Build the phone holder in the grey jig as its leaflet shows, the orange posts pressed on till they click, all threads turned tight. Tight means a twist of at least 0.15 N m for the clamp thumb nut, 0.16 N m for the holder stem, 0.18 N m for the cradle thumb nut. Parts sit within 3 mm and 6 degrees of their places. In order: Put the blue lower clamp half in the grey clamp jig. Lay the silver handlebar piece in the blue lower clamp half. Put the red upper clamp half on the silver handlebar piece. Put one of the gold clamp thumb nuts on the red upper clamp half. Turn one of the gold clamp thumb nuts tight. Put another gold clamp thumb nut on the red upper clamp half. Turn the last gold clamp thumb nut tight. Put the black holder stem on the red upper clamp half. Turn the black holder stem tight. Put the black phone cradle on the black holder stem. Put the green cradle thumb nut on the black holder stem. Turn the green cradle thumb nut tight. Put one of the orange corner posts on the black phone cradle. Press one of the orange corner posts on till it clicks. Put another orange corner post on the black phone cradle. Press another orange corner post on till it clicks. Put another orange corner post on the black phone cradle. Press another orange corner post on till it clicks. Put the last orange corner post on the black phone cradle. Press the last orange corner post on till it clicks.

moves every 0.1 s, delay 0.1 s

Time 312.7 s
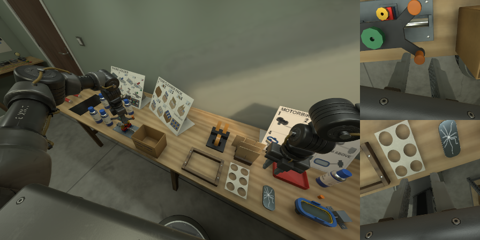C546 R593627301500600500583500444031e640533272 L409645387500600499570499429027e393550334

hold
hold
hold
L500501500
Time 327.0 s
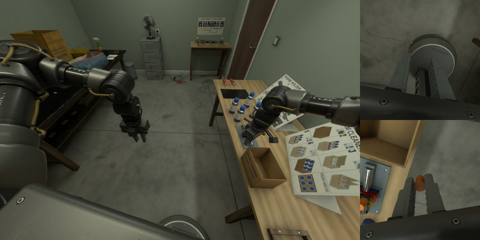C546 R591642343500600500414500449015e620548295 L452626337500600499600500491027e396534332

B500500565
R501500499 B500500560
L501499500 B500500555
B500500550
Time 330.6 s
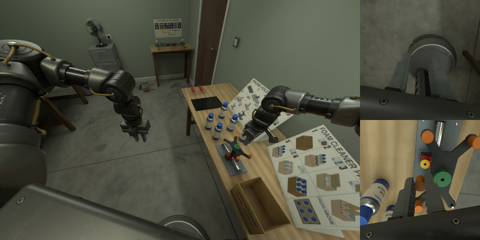C546 R589642344500600500418500443015e617548296 L452626337500600499600500491027e396534333

R466499523500478500500
R461500527500474500500
R462502526500475500500
R472503519501481500500
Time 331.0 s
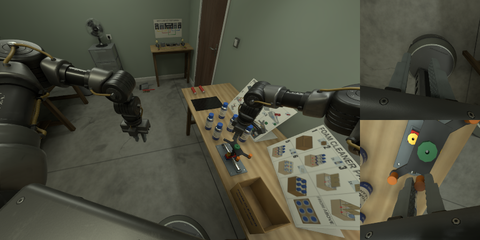C546 R574642354500600499442499418015e601548305 L453626337500600499600500491027e397534333

R483504511501488500500
R493506504
R499508501
hold
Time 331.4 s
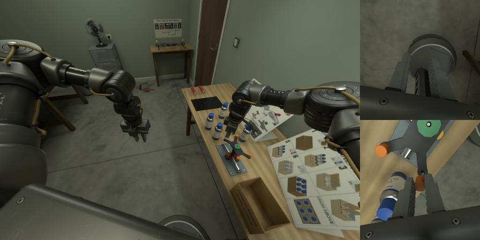C546 R569644357500600500451500413015e595550308 L452626337500600500600500491027e397534333

R500501501
hold
hold
R499502497501500500500
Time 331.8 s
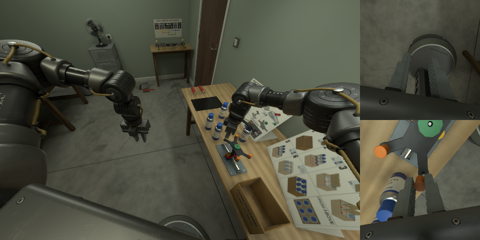C546 R569645358500600500451500413015e595550308 L452626337500600499600500491027e397534333

R497505495501500501500
R498506496501500501500
R500505498e502498500
Re499498500
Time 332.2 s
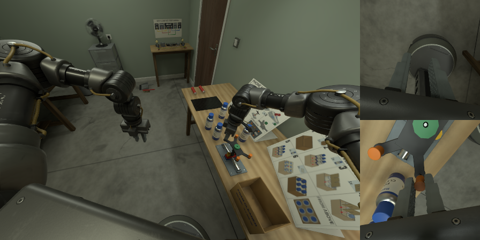C546 R568647356499600501451501413015e597551307 L452626337500600499600500491027e396534333

hold
R500500500
hold
hold
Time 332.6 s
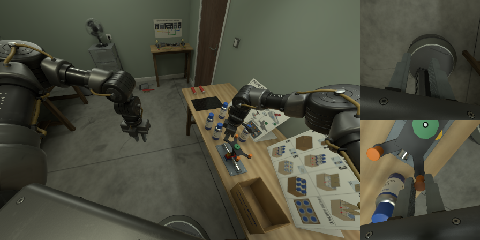C546 R568647356499600501451501413015e597551307 L452626337500600499600500491027e397534333

hold
R500500500501500499500
hold
R501500501
R501501501
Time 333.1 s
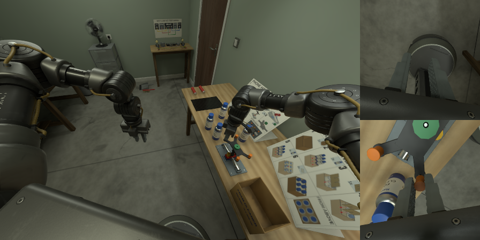C546 R568647356500600502451502413015e597551307 L452626337500600499600500491027e397534333

R500503500
R500503499
R500503500
hold
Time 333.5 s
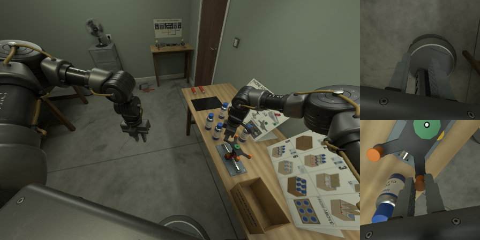C546 R569648356500600502451502413015e597552307 L452626337500600499600500491027e397534333

hold
hold
R500501500
R500503499500500500513
hold
